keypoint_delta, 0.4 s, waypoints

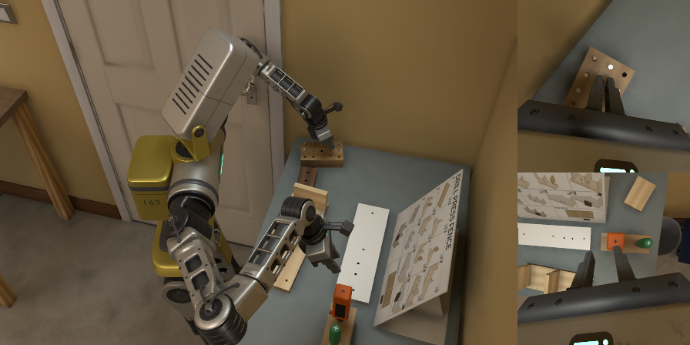R 123 1127 765, 42 91 -2, -4 0 -100, 31. L 181 1374 1426, 37 93 8, 21 0 -98, 6. Base. Camera 1445, -4 73 69, 100 5 0

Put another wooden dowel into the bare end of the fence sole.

L499445492494502509499500497 B500500500
